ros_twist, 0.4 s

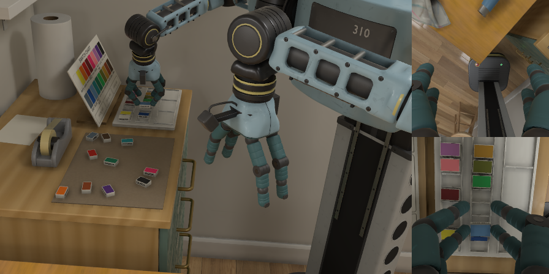R 245 -531 857, -18 -24 -95, -82 58 0, 25, tips 19 -21 131, 19 21 131, -19 21 131, -19 -22 132. L 431 92 1027, 0 0 -100, 0 -100 0, 112, tips 19 66 131, 19 -66 131, -19 -66 131, -19 66 131. Base. Camera 872 551 1446, -54 -68 -49, -80 59 6

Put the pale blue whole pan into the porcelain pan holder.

right_twist: {linear: {x: 0.000, y: -0.003, z: -0.010}, angular: {x: 0.00, y: 0.00, z: -0.03}}
right_gripper: {position: 0.025}
right_thumb: {thumb_x: 0.000, thumb_y: 0.000, thumb_z: 0.000}
right_index: {index_x: 0.000, index_y: 0.000, index_z: 0.000}
right_middle: {middle_x: 0.000, middle_y: -0.003, middle_z: 0.001}
right_ring: {ring_x: 0.000, ring_y: 0.004, ring_z: -0.003}
left_twist: {linear: {x: 0.000, y: 0.000, z: 0.000}, angular: {x: 0.00, y: 0.00, z: 0.00}}
left_gripper: {position: 0.112}
left_thumb: {thumb_x: 0.000, thumb_y: 0.000, thumb_z: 0.000}
left_index: {index_x: 0.000, index_y: 0.000, index_z: 0.000}
left_middle: {middle_x: 0.000, middle_y: 0.000, middle_z: 0.000}
left_ring: {ring_x: 0.000, ring_y: 0.000, ring_z: 0.000}
cmd_vel: {linear: {x: 0.000, y: 0.000}, angular: {z: 0.000}}
